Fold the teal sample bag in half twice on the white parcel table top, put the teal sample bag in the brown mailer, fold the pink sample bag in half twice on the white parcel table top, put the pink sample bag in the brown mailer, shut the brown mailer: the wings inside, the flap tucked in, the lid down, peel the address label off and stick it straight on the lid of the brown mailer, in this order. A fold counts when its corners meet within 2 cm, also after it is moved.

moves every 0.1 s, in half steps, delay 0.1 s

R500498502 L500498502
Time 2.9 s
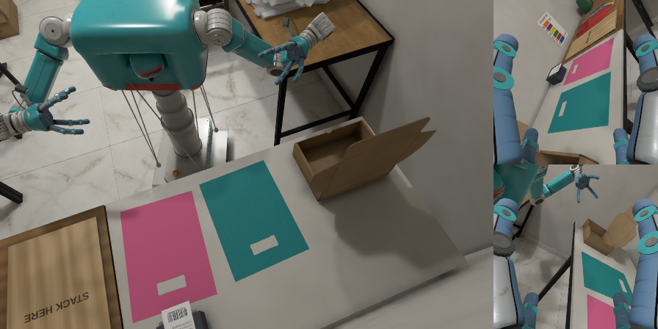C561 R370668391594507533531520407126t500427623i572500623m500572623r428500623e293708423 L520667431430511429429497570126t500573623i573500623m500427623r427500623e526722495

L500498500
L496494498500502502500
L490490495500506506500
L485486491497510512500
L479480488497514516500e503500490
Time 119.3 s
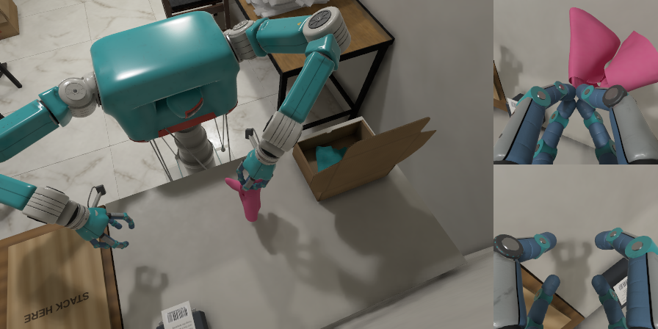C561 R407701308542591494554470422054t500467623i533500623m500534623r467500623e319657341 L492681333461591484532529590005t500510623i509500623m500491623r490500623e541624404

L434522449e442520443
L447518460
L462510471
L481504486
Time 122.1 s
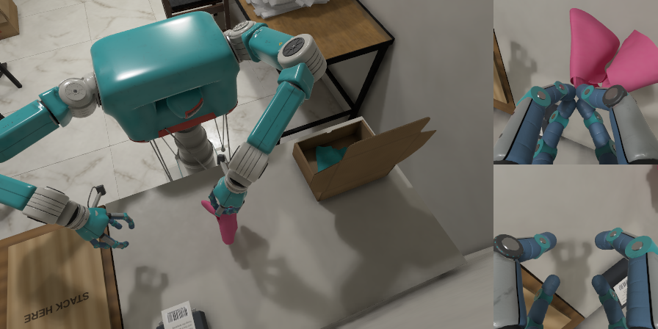C561 R407701308542591494554470422054t500467623i533500623m500534623r467500623e319657341 L478687321461591484531530590005t500510623i509500623m500491623r490500623e530628393

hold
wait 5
L504510502
L510524505
L525530512
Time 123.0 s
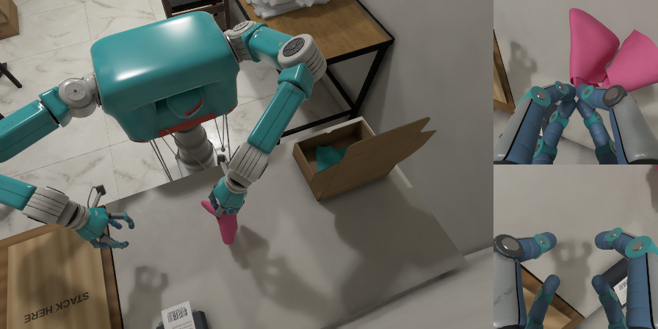C561 R407701308542591494554470422054t500467623i533500623m500534623r467500623e319657341 L478688321461591484531530590005t500510623i509500623m500491623r490500623e530629393

L537530517
L547524520e535506519
L551520520e534504521
L549516520e534508521
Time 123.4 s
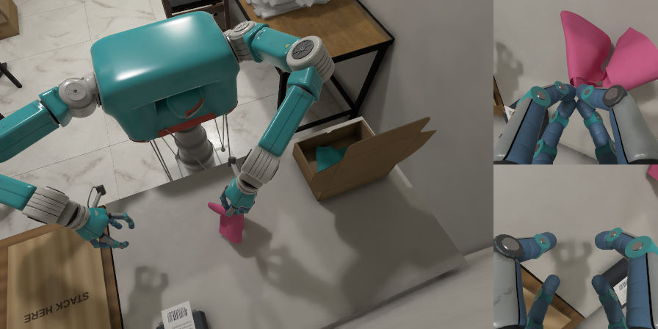C561 R407701308542591494554470422054t500467623i533500623m500534623r467500623e319657341 L486695324461591484531530590005t500510623i509500623m500491623r490500623e537631396

L551518520e534510523
L551518520e532508523
L550516522e532510523
L550516522e532510525
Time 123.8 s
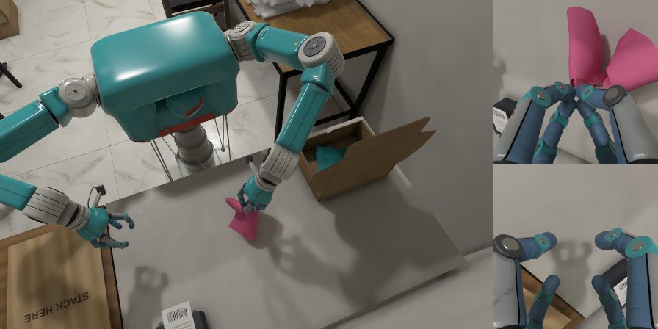C561 R407701308542591494554470422054t500467623i533500623m500534623r467500623e319657341 L497699328461591484531530590005t500510623i509500623m500491623r490500623e544633401

L549518520e530512524
L539512515e523510518
L527508512e517510513
L513502507e508504507
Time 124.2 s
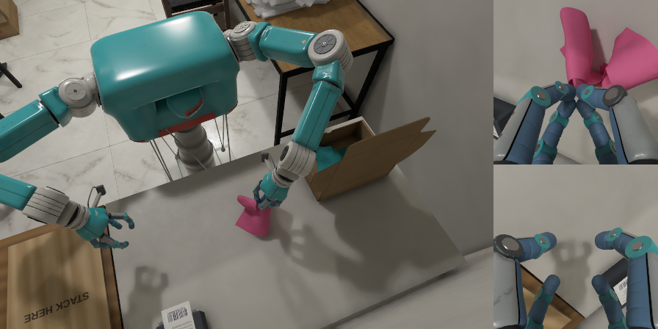C561 R407701308542591494554470422054t500467623i533500623m500534623r467500623e319657341 L508704332461591483531530590005t500510623i509500623m500491623r490500623e552636407

Le502500502
L500496502
hold
hold
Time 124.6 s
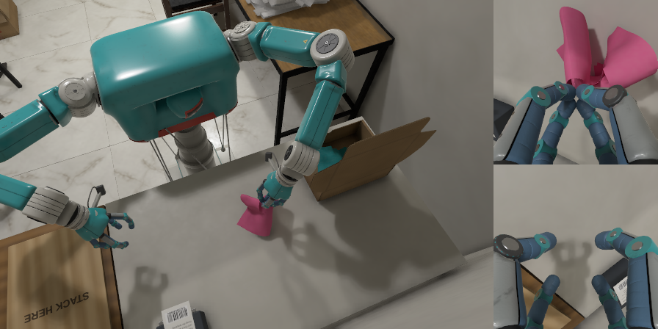C561 R407701308542591494554470422054t500467623i533500623m500534623r467500623e319657341 L509704332461591484531530590005t500510623i509500623m500491623r490500623e552636407

hold
R500496502t500497500i503500500m500503500r497500500 L494480498500496500500
R502496502 L488462495500488500500
R504496504r497500500 L483444493500482500500e484464505
R508494505500498498500 L479436490500476500500e479456506
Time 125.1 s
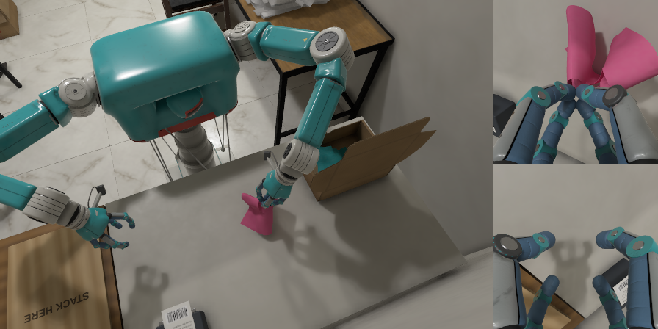C561 R408701308542591494554470422058t500464623i535500623m500535623r465500623e320657341 L508700332462591482527530591005t500510623i509500623m500491623r490500623e551634407

R525488510500496494500i501500500 L479444490500476500500e480462504
R543484515499496490500 L479460492500480500500
R561480519499494486500 L481474492500480500500
R571476522499494484500e532508476 L481480492498482500500
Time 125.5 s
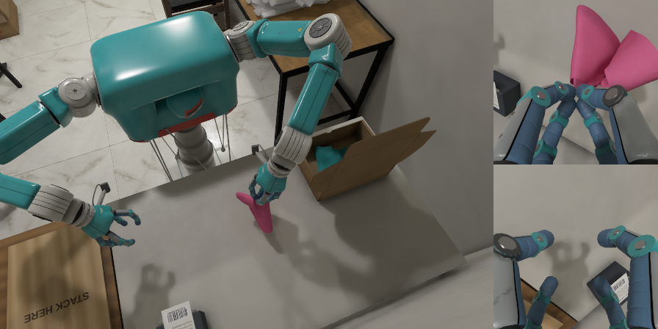C561 R415699310547588495555467423060t500464623i536500623m500536623r463500623e324658338 L503689329466591475510529595005t500510623i509500623m500491623r490500623e546624408

R572476524499494484500e536508475 L482482495498482500500
R574476526499492484500e538508475 L484484495500482500500
R572476524499492482500 L483484493500482498500
R572476524499492482500 L481484492500482498500
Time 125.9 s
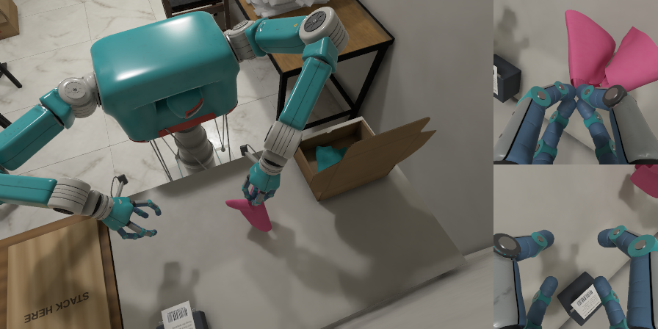C561 R432694315558582498554460426060t500464623i537500623m500536623r463500623e332660333 L500685327469591471496530595005t500510623i509500623m500491623r490500623e542620408

R572476524499492484500 L480484494500482500500
R574474524499494484500 L482484495500482500500
R572474524499494482500 L483484493498482500500
R568476523499494484500 L483484493498482500500
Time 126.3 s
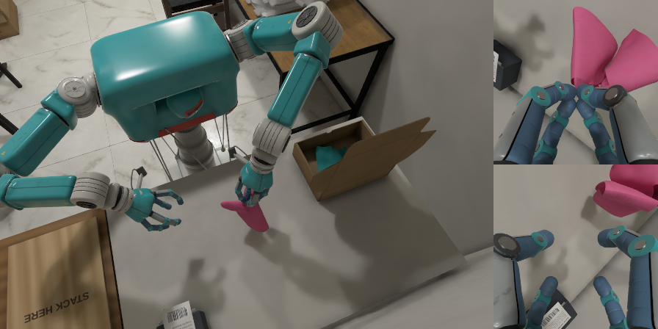C561 R446690319567575501553454429060t500464623i537500623m500536623r463500623e340662329 L496683326473591467485530594005t500510623i509500623m500491623r490500623e538617407

R557482519499494486500 L484486497500486500500
R541486513499496490500 L490490497500490500500
R521490508 L494494500
hold
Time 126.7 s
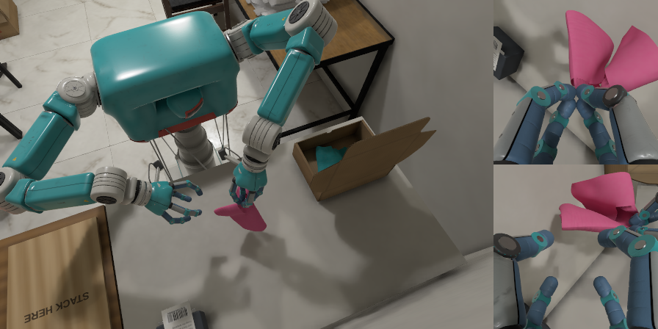C561 R460685323574567503551448431060t500464623i537500623m500536623r463500623e350665325 L493680324477591464474530592005t500510623i509500623m500491623r490500623e534614406

hold
hold
hold
hold
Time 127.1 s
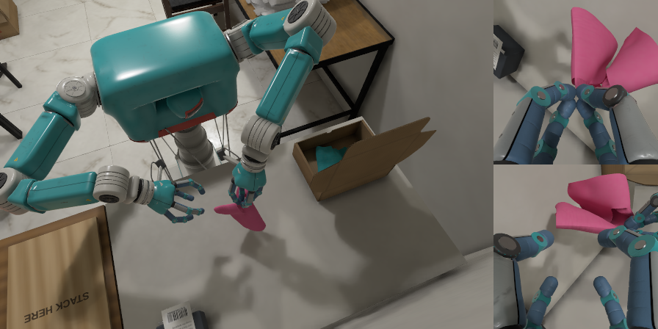C561 R460685323574567503551448431060t500464623i537500623m500536623r463500623e350665325 L493680324477591464474530592005t500510623i509500623m500491623r490500623e534614406

hold
hold
hold
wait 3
R508506505500498502500t500502500i497500500m500497500r503500500
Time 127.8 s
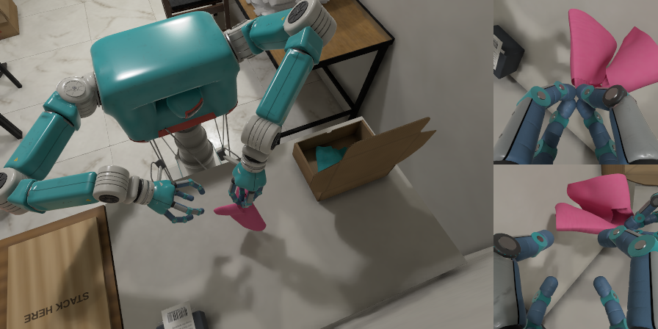C561 R460685323574567503551448431060t500464623i537500623m500536623r463500623e350665325 L493680324477591464474530592005t500510623i509500623m500491623r490500623e534614406

R517516507499494508500t500507499i490500498m500490498r510500498
R527524508499492512500t500502500i496500500m500496500r504500500
R533532509497492516500t500499500i501500500m500501500r499500500e547496492
R533532509497494514500m500504501r496500501e545496494
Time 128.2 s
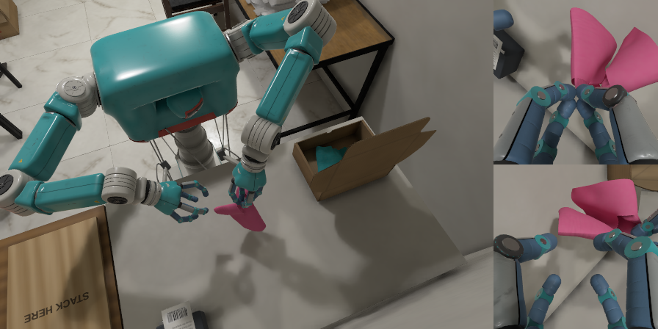C561 R464690324569572506557451434050t500467623i531500623m500531622r469500622e358665324 L493680324477591464474530592005t500510623i509500623m500491623r490500623e534614406

R530526506499496508500
R524524504500498504500
R520522504
R520520506500500502500
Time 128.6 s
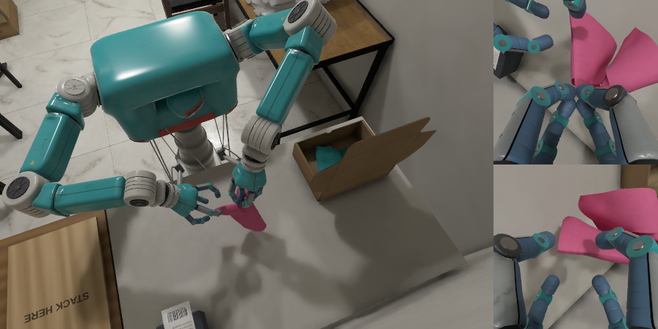C561 R470696325565576508562454436056t500465623i534500623m500534623r466500623e364666323 L493680324477591464474530592005t500510623i509500623m500491623r490500623e534614406

R518518505
R514514503
R510510501
hold
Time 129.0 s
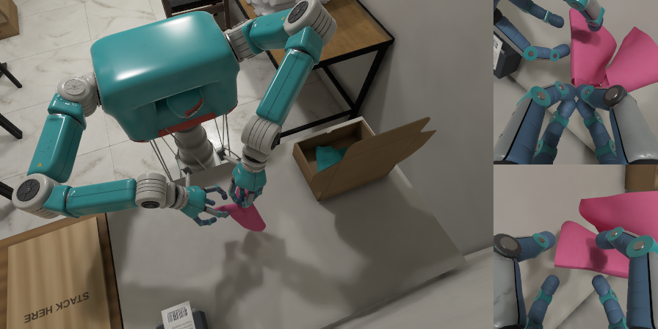C561 R474701326564576508562454436056t500465623i534500623m500534623r466500623e368668323 L493680324477591464474530592005t500510623i509500623m500491623r490500623e534614406

hold
hold
R500498502t500507500i492500500m500492500r508500500
R504502500t500511500i488500500m500488500r512500500
R506504498t500511500i488500500m500488500r512500500
